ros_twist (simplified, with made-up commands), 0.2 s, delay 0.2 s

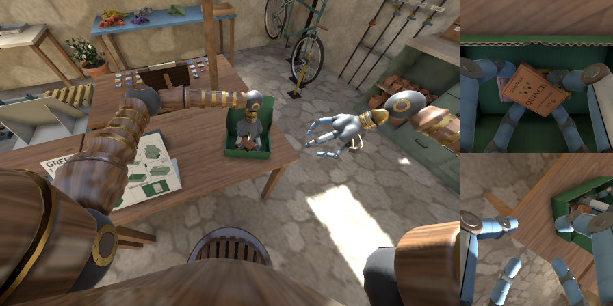R 566 -334 999, 12 48 -87, 84 42 35, 80, tips 0 -50 179, 50 0 179, 0 50 179, -49 0 179. L 660 -38 847, -1 0 -100, -72 69 0, 54, tips 0 36 178, 53 0 178, 0 -38 178, -48 1 178. Base. Camera 108 4 1541, 56 6 -83, 10 -99 0

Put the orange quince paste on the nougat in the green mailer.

right_twist: {linear: {x: 0.000, y: 0.000, z: 0.000}, angular: {x: 0.00, y: 0.00, z: 0.00}}
right_gripper: {position: 0.080}
right_thumb: {thumb_x: 0.000, thumb_y: 0.000, thumb_z: 0.000}
right_index: {index_x: 0.000, index_y: 0.000, index_z: 0.000}
right_middle: {middle_x: 0.000, middle_y: 0.000, middle_z: 0.000}
right_ring: {ring_x: 0.000, ring_y: 0.000, ring_z: 0.000}
left_twist: {linear: {x: 0.000, y: 0.000, z: 0.000}, angular: {x: 0.00, y: 0.00, z: 0.00}}
left_gripper: {position: 0.068}
left_thumb: {thumb_x: 0.000, thumb_y: 0.036, thumb_z: 0.000}
left_index: {index_x: 0.030, index_y: 0.000, index_z: 0.000}
left_middle: {middle_x: 0.000, middle_y: -0.035, middle_z: 0.000}
left_ring: {ring_x: -0.026, ring_y: 0.000, ring_z: 0.000}
cmd_vel: {linear: {x: 0.000, y: 0.000}, angular: {z: 0.00}}
